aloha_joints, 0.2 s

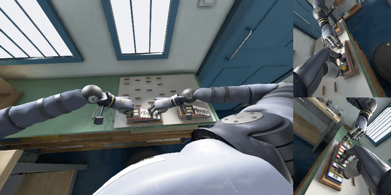R joints 26 80 -64 129 109 -19 -60, 336 -172 62, 12 32 -94, 31 89 34, 16, tips 15 31 124, 24 62 125, 6 62 125, -10 40 66, -21 39 59. L joints 77 32 -93 115 88 -50 -22, 370 -25 105, 0 0 -100, 18 98 0, 0, tips 3 -36 125, 28 -56 126, 7 -44 69, -10 -41 63, -21 -40 57. Torso joints 697. Base. Head -23 55. Camera 116 -29 598, 53 -22 -82, -39 -92 0
[1.336, 0.552, -1.628, 2.005, 1.533, -0.874, -0.376, 0.00, 0.003, -0.036, 0.125, 0.028, -0.056, 0.126, 0.007, -0.044, 0.069, -0.010, -0.041, 0.063, -0.021, -0.040, 0.057, 0.457, 1.401, -1.122, 2.252, 1.897, -0.331, -1.045, 0.16, 0.015, 0.031, 0.124, 0.024, 0.062, 0.125, 0.006, 0.062, 0.125, -0.010, 0.040, 0.066, -0.021, 0.039, 0.059, 0.697, 0.000, 0.000, 0.000, -0.399, 0.958]

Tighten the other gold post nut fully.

[1.336, 0.553, -1.627, 2.004, 1.537, -0.876, -0.378, 0.07, 0.007, -0.030, 0.125, 0.023, -0.062, 0.126, 0.007, -0.044, 0.069, -0.010, -0.041, 0.062, -0.021, -0.040, 0.057, 0.461, 1.392, -1.128, 2.241, 1.879, -0.340, -1.030, 0.18, 0.015, 0.031, 0.125, 0.024, 0.062, 0.125, 0.007, 0.065, 0.127, -0.010, 0.040, 0.066, -0.021, 0.039, 0.059, 0.697, 0.000, 0.000, 0.000, -0.399, 0.958]
